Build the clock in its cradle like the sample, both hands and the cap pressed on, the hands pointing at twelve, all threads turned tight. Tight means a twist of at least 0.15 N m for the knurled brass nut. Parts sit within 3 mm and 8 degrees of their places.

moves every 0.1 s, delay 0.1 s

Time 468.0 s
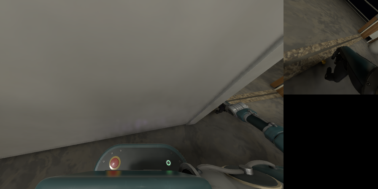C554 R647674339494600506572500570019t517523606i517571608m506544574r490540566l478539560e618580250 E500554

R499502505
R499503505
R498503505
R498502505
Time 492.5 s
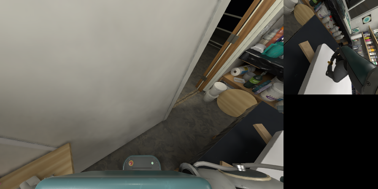C554 R673620272513593466594500535005t518532606i518560607m506545563r490543556l478542550e612513233 E500554

B496499491
B491497480
B482498464
B474499451
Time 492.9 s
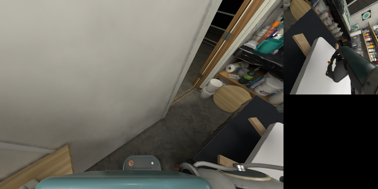C554 R673621271513593465594501535005t518532606i518560607m506545563r490543556l478542550e612513227 E500554

B468499440
B464498432
B461498426
B459499422
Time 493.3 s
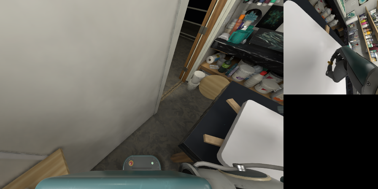C554 R673620271513593465594500535005t518532606i518560607m506545563r490543556l478542550e611513231 E500554

B459499419
B459499419
R498498499500500499500 B460499423
B463499429
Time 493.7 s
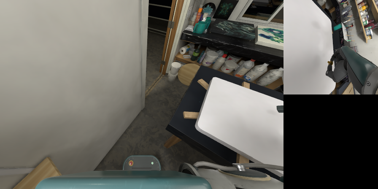C554 R672621271513593465594500535005t518532606i518560607m506545563r490543556l478542550e611513231 E500554

B467499436
B472499444
B477498455
B484498468
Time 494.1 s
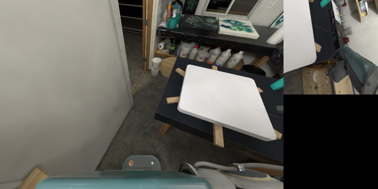C554 R672620271513593465594500535005t518532606i518560607m506545563r490543556l478542550e611513232 E500554

B491499482
B497500492
B500498492
B500494484
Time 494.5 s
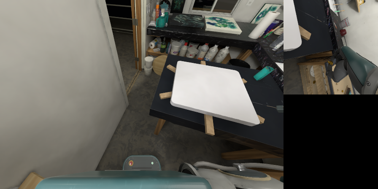C554 R673620271513593465594500535005t518532606i518560607m506545563r490543556l478542550e611513232 E500554

B498489472
Rt499504498 B497485460
B496481450
B496479442
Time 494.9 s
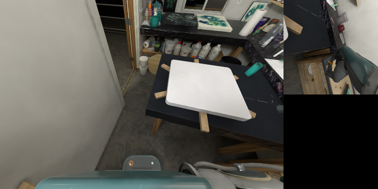C554 R673620271513593465594500535005t518532606i518560607m506545563r490543556l478542550e612513231 E500554

B495477435
B494475429
B494472423
B494471420
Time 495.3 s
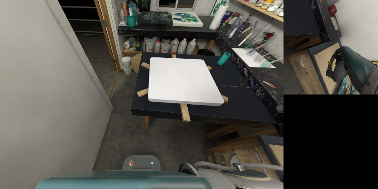C554 R673620271513593465594500535005t518532606i518560607m506545563r490543556l478542550e613513227 E500554

B494470417
B493470416
B493470415
B493470417
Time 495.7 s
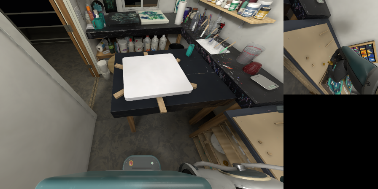C554 R673621271513593465594500535005t518532606i518560607m506545563r490543556l478542550e613513227 E500554

B494471420
B494473424
B495475430
B495478437
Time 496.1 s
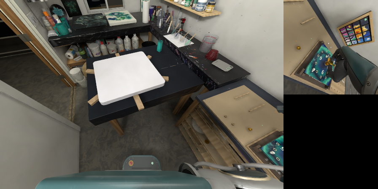C554 R672621271513593465594500535005t518532606i518560607m506545563r490543556l478542550e612513228 E500554

B496480445
B497484453
B498487463
B499491474
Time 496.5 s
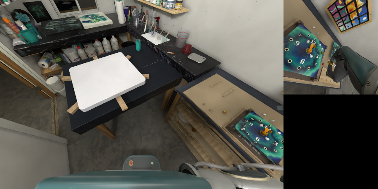C554 R672620271513593465594500535005t518532606i518560607m506545563r490543556l478542550e611513232 E500554

B499494485
B500497493
B503498492
B507498484
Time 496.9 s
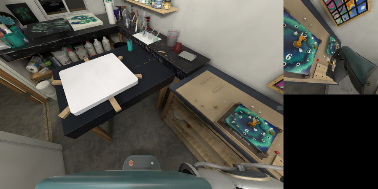C554 R672620271513593465594500535005t518532606i518560607m506545563r490543556l478542550e611513231 E500554

B512496472
B517494462
B521491452
B524489443
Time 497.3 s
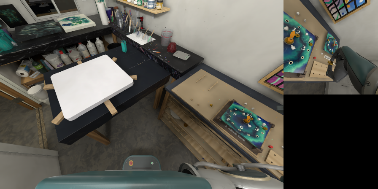C554 R673620271513593465594500535005t518532606i518560607m506545563r490543556l478542550e612513232 E500554

B527488436
B530487429
B532486424
B534485419
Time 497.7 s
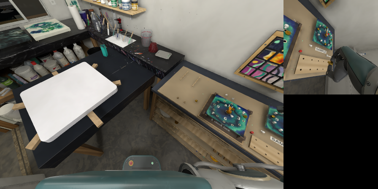C554 R673620271513593465594500535005t518532606i518560607m506545563r490543556l478542550e612513230 E500554

B535485417
B535484415
B535484416
B535484417
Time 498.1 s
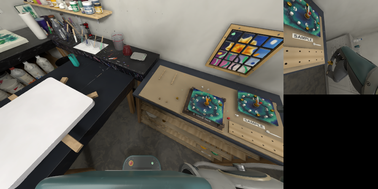C554 R673620271513593465594500535005t518532606i518560607m506545563r490543556l478542550e613513229 E500554

B534485420
B532486424
B529487430
B526489437
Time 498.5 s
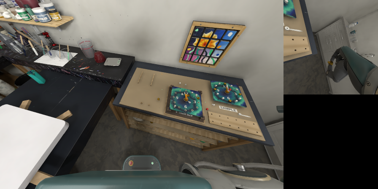C554 R673621271513593465594500535005t518532606i518560607m506545563r490543556l478542550e611513231 E500554

B523490445
B520492453
B516494463
B511496473
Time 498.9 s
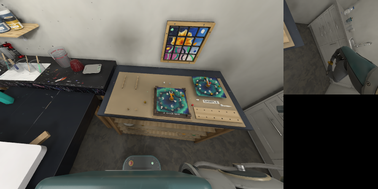C554 R673620271513593465594500535005t518532606i518560607m506545563r490543556l478542550e611513231 E500554

B507498484
hold
hold
hold
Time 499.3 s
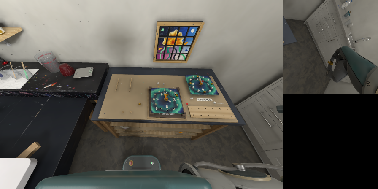C554 R673620271513593465594500535005t518532606i518560607m506545563r490543556l478542550e611513231 E500554

hold
hold
R488500508501497500500
R476500518502493501500
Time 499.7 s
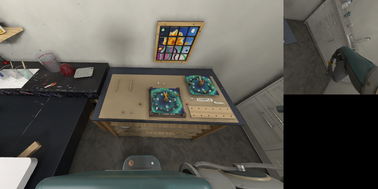C554 R673620271513593465594500535005t518532606i518560607m506545563r490543556l478542550e611513231 E500554

R465500527502490502500
R459500532503488502500
R453501537503486503500
R450501539504485503500
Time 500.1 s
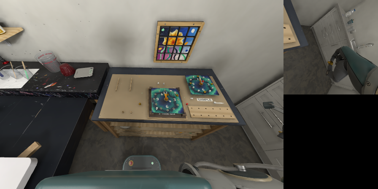C554 R658621283516594471587500549005t518532606i518560607m506545563r490543556l478542550e612513230 E500554

R449502541504484503500
R449502540504484503500t499503499i502492496
R449502540504484503500
R448501540504485503500
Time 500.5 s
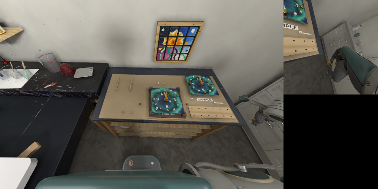C554 R638622300518596479574501567005t518532607i519560607m506545563r490543556l478542550e615519232 E500554

R446502538503485503500e511524512
R444502535503485503500
R442503531502486503500
R441503527502488502500
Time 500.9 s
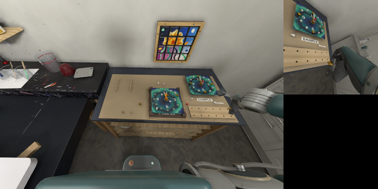C554 R619622315517598486560500580005t517532607i519559608m506545563r490543556l478542550e618527236 E500554

R440504523501489502500
R440504521501489502500
R440504520501489502500e495599518
R439504520501489502500
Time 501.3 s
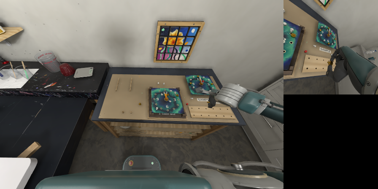C554 R595624325516598491546501589005t517532607i519559608m506545563r490543556l478542550e623556241 E500554

R437504522501489501500
R436504522501488501500
R436504521501488502500
R438505520501489502500
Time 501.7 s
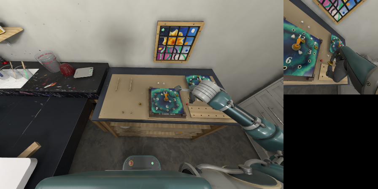C554 R566626335515599495529501596005t517532607i519559608m506545563r490543556l478542550e609595259 E500554

R438506521501491500500
R438507522500492499500e457525544
R437508523499495496500e452521546
R438510523499498493500e445516547
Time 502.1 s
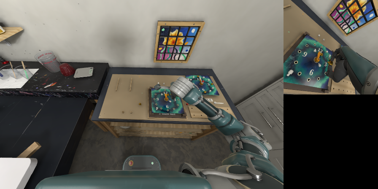C554 R541628344516599497517501599005t517532607i519559608m506545563r490543556l478542550e591606278 E500554

R437511523499500492500e440512545
R438511523499500491500e439506540
R439514523499500491500t500504497i500493496e438502534
R441518522499500491500e438499528
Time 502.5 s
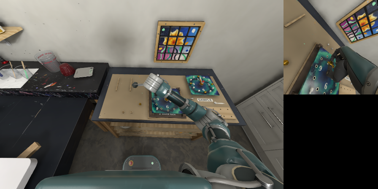C554 R520632353527596495516501599005t517532607i519559608m506545563r490543556l478542550e572609291 E500554

R450529520499502489500e442499520
R461539517498503488500e446500513
R476544511498504488500e457502505
R488540507498504491500
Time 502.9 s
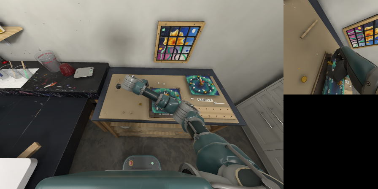C554 R498645362543590491519501598005t518532606i518560608m506545563r490543556l478542550e544609301 E500554

R496532503499503493500
R498522501500502496500
R498512500500501498500
hold
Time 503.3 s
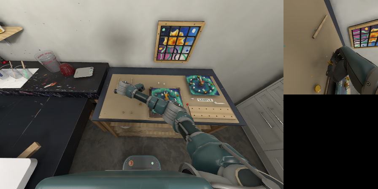C554 R497657363551585488523500597005t518532606i518560608m506545563r490543556l478542550e537610300 E500554

hold
hold
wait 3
R499500498
hold
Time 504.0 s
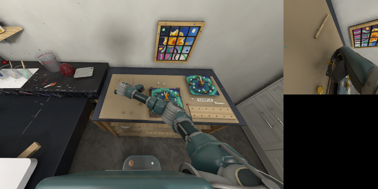C554 R496657363551585488523500597005t518532606i518560608m506545563r490543556l478542550e537610300 E500554

hold
hold
R500501499
R500503499
R500505499
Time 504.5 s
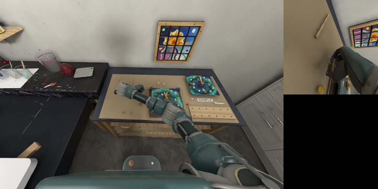C554 R497658363551585488523500597005t518532606i518560608m506545563r490543556l478542550e537610300 E500554

R499505499
R499505499
R499505499
R499504499
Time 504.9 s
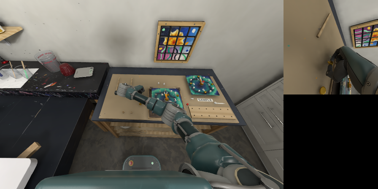C554 R497660363551585488523500597005t518532606i518560608m506545563r490543556l478542550e536611299 E500554

R499503499
R499502499
R500502499
R500502499
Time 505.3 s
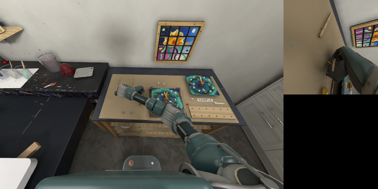C554 R496661363551585488523500597005t518532606i518560608m506545563r490543556l478542550e536611299 E500554

R499499499
R499499499
hold
hold
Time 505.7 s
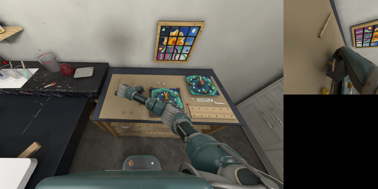C554 R496661363551585488523500597005t517532606i518560608m506545563r490543556l478542550e536611299 E500554

hold
hold
R500500499
hold
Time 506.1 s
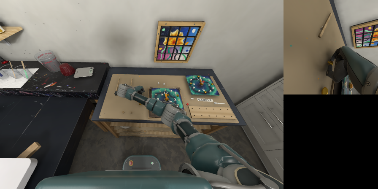C554 R496661363551585488523500597005t517532606i518560608m506545563r490543556l478542550e536612299 E500554

hold
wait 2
Rt500501500i501496498
Rt501500500i500499500
Rt500499500i500501500
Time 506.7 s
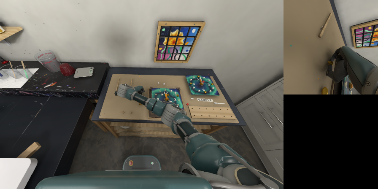C554 R496661363551585488523500597005t518532607i518560608m506545563r490543556l478542550e536612299 E500554

Rt500498500i500502500
Rt500497500i500502500
Rt500497500i500503500
Rt499492501i499508500m500499504r500498503l500499503
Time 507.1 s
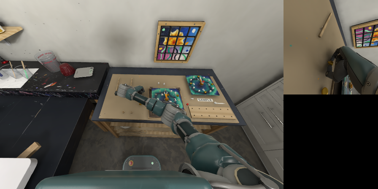C554 R496661363551585488523500597010t518529606i518563608m506545563r490543556l478542550e536612299 E500554

Rt499494501m500499507r500497504
R499497499t499497500m500499507r500498506l501498506
R499495499m500500506l501499503
R500491499t500500499m500500504
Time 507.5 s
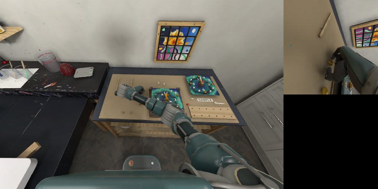C554 R496661363551585488523500597018t517523607i517570608m506543571r490540562l479540556e536611299 E500554

R500489499r500500502l500500502
R499487499r500500502
R499487499m500500501r500500502
R499491499r500500502l500500502
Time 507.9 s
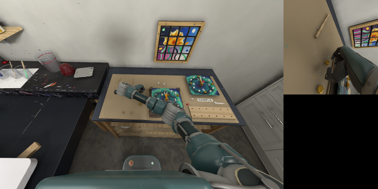C554 R496656363551585488523500597018t517523606i517570608m506543574r490540564l478540558e537610300 E500554

hold
hold
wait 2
R505497492500491503500t500501500i500499499
R512495484499482506500t500503500i500496499m500500499r500500499l501500499
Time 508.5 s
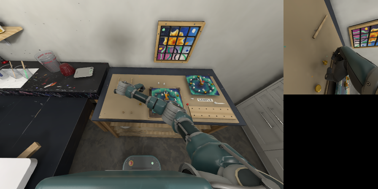C554 R496655363551585488523500597018t517523606i517570608m506543574r490540566l478540559e540611300 E500554

R520493475498473509500t500501500i500499500m500501500r500500501l501499500
R523492471497467512500t500503499i500498499m500500499r500500499l501500500e577501478
R527490467497462514500t500501500i500500501m500500501r500500501l500500501e587492471
R529489464496459515500i500498500m500499500r499500500e590481464
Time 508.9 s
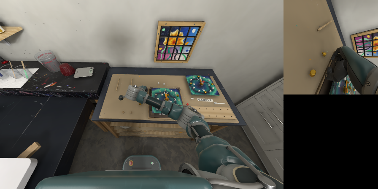C554 R503653356543590502489503599015t517525606i517568607m506544574r490540566l479539559e561613294 E500554

R529490463494457515500i500501501m500500501r500500501e586470460
R528491464492457514500i500501500e576459462
R527493467490460512500e560454470
R525494471489463510500
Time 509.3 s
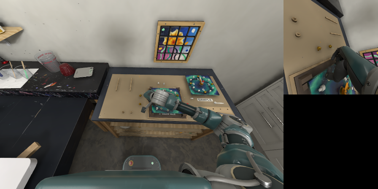C554 R513650342519597513434503575014t517526606i517568608m506543574r490540566l479539560e594602279 E500554

R521495477490468508500
R518496481492473506500
R513497486494480505500
R508498490495486504500
